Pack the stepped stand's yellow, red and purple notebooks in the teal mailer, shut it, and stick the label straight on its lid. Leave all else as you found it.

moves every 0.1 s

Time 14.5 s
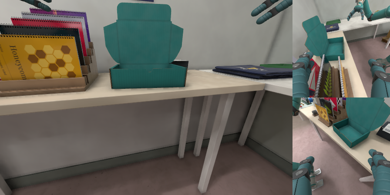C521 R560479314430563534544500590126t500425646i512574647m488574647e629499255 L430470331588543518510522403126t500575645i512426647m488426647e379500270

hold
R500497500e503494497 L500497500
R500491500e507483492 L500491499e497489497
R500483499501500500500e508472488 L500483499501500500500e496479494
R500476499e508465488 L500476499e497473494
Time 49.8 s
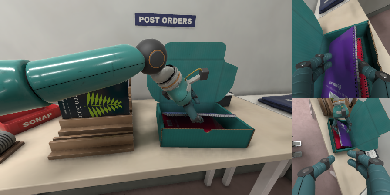C521 R584501298454576546519457588030t500476645i512523646m488523646e638497214 L541542334565570530499541409051t500539645i512470646m488470647e436513283

L500509502483498505500t500516498i500487500m500487500
L500509502483499505500t500515498
L501510502483499504500t500507500i500493500m500493500
L501510500485499504500t500507500i500492500m500492500
L500508498486500504500t500504501
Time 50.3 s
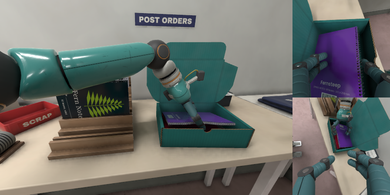C521 R584501298454576546519457588030t500476645i512523646m488523646e638497214 L541548334559581507499510400080t500555643i512458647m488458647e446508286

L500505497488500503500t500501501
L500501496490500502500t500494502
L500485498494500502500t500491502
L499467500t500490501i500504500m500504500e498481508
L493456501t500486500i500512500m500511500e489479510
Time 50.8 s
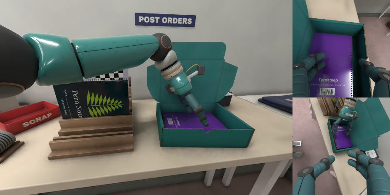C521 R584501298454576546519457588030t500476645i512523646m488523646e638497214 L541542332556583495499495400078t500549646i512454647m488454647e451501288

L487455500m500511500e485481509
L486460500t500492500i500512500m500512500
L488467501t500490500i500512500m500512500
L493483501t500489500i500512500m500512500
L498495500t500488500i500505500m500506500
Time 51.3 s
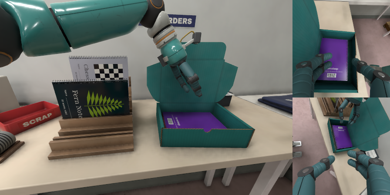C521 R584501298454576546519457588030t500476645i512523646m488523646e638497214 L535523333555583495499495400043t500533646i512472647m488472647e445494292

Lt500495500i500505500m500505500
Lt500495500
R500500502499500500500 L499499501500499500500t500496499i500505499m500505499
R502501514497500500500 L490493503501497500500t500497499i500502499m500503499
R504501529495501501500 L479487507501496500500t500499500i500499500m500500499
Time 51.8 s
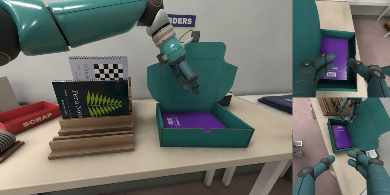C521 R584501301454577545519459589030t500476645i512523646m488523646e638495217 L533522333555583497501496400028t500524645i512478646m488478646e443493292

R505501541492502501500e497483539 L470482511501494501500i500499500m500499500
R505501547490502501500e491486549 L465478513501493501500
R506500550490502502500 L464476515502492501500
R505500551490502502500 L464476515502492501500
R504501551490502502500 L464478517501493502500
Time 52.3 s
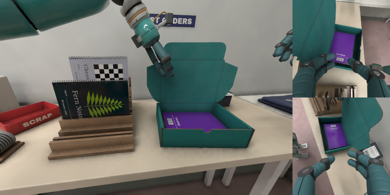C521 R587502323453582533523475594030t500476645i512523646m488523646e632488243 L516512339554584506513498401029t500524645i512478646m488478646e429489292

R503500550490502502500 L465478519501494502500
R501502547490502501500 L470483523501494502500
R499504544491502501500 L475490525500495502500
R497507538492502501500 L482498525500496501500
R495511531493502501500 L490508523500497501500
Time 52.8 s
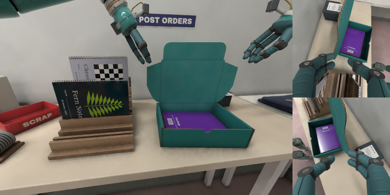C521 R587504350450585517526496596030t500476645i512523646m488523646e612480270 L499503353550585513525500403029t500524645i512478646m488478646e425482292

R495510520496501500500 L496510515
R497505508 L499505506
hold
hold
hold
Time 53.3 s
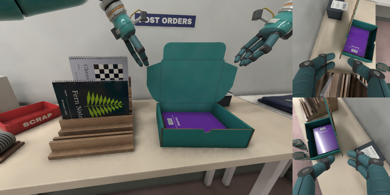C521 R586506355451586514527499596030t500476645i512523646m488523646e606477276 L498506357550586513526500403029t500524645i512478646m488478646e427482293

hold
R496508502 L505508501
R492516503499501501500t500504500i500497500m500497500 L509515502t500496500i500503500m500504500
R489520504t500505500i500496500m500496500 L511519502i500504500
R489519504500500500500t500505500i500496500m500496500 L511518503t500495500i500504500m500504500
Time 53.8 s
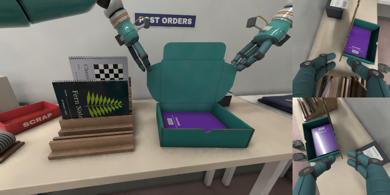C521 R583512356450585514528501596025t500479645i512521646m488521646e605480276 L501511357550586513526500403024t500521645i512480646m488480646e429484293

R489518503t500505500i500496500m500496500 L510518503t500496500i500504500m500504500
R490516502t500505500i500496500m500496500 L509516502t500496500i500504500m500504500
R494510502t500505500i500496500m500496500 L506510501t500496500i500504500m500504500
R499503501t500505500i500496500m500496500 Lt500496500i500504500m500504500
Rt500505500i500496500m500496500 Lt500496500i500504500m500504500
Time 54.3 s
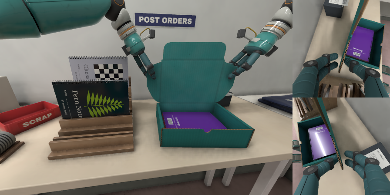C521 R579519357450586514528500596012t500486645i512515646m488515646e603484276 L505518358550586513526500403012t500515645i512485646m488486646e432487293

Rt500505500i500496500m500496500 Lt500496500i500504500m500504500
Rt500505500i500496500m500496500 Lt500496500i500504500m500505500
R500500500t500499500i500496500m500496500 Lt500496500i500504500m500505500
Ri500496500m500498500 Lt500496500i500504500m500505500
R500500499500504500500t500499499i500496500m500501500 L500500498500496500500t500501500i500504500m500499500
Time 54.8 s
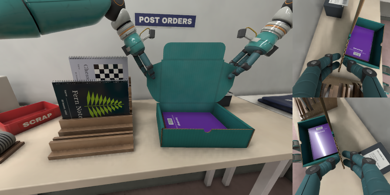C521 R579519357450586514528500596005t500489646i512509646m488511647e603484276 L505518359550586513526500403002t500510646i512491646m488490647e432487293

R499500496500510500500i500496500 L501500495500490500500i500504500m500499499e489502498
R499500493500515500500i500498500m500499500 L502500493500485500500t500495498i500502499m500506498
R498500492500517500500t500510496i500494497m500491497 L502500492500483500500t500484493i500509496m500514495
R498500493500518500500t500519491i500488494m500484493 L503500492500482500500t500476487i500515492m500521491
R496500493500518501500t500524487i500484491m500478490 L503499493500482500500t500475485i500516491m500524488
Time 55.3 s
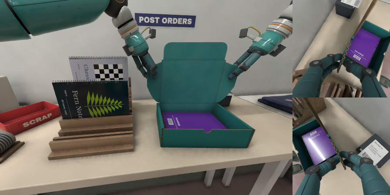C521 R579519355456586525549500587000t500491644i512504645m488512647e612491268 L505518356545586525547500412000t500508645i512496645m488489647e427489292

R495499492500518501500m500478489 L504499492500482500500t500477486
R493499492500517500500i500484492m500477489e513504486 L506499492500482500500
R491499492500517501500 L508499491500482499500
R489500492500518501500t500520488i500484491 L511499491500482499500t500478487m500524488
R485499493500518501500i500483490 L515499492500483500500
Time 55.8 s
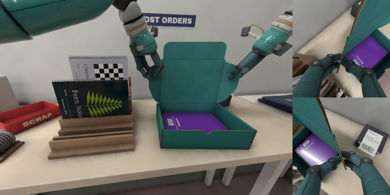C521 R576518350468586540578500563000t500494644i512505646m488510646e618493260 L507517352532586540577501436000t500507644i512494645m488490646e428491291

R482499494500517501500 L519499492500483500500
R479501495502516501500i500479489m500482491 L522501492502483499500i500520489m500520490
R475502495505515501500 L525502492505485499500t500479488i500522489m500518492
R477505492509511501500i500475487m500486493 L523505489509490499500i500525487m500516493e516504499
R483509487514504501500i500476489m500488495 L517508484514497499500i500524489m500514493e502510497
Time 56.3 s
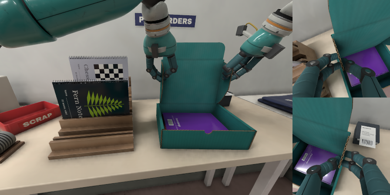C521 R569519348482583553593497537000t500494644i512512647m488505644e619497258 L514518349519583552592503461000t500506644i512487647m488495645e437491292

R487512483516498501500t500520488m500485493 L513512481517502499500t500478486i500525489m500517491e494517495
R489514483517496501500 L511514480517504499500e493520494
R490516484517496500500 L511515481517504499500e494520493
R490518485517496500500 L510517482517504500500e497523491
R490518485517495500500 L509518483517505500500e498530487
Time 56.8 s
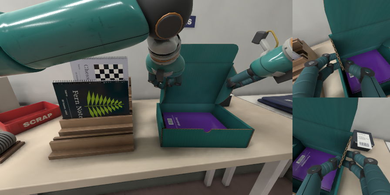C521 R568524339485559579594484530000t500495644i512515647m488506645e626509239 L515523340516559579594516469000t500505644i512484647m488494646e433502289

R490519485516494499500 L509518483516507501500e497534484
R492520486516494498500 L508519484516507502500e496534481
R493521488517494498500 L507520485517506502500e496534479
R494522489517494498500 L505521486517506502500e494533477
R497523489516495498500 L503522487516506503500e492531476
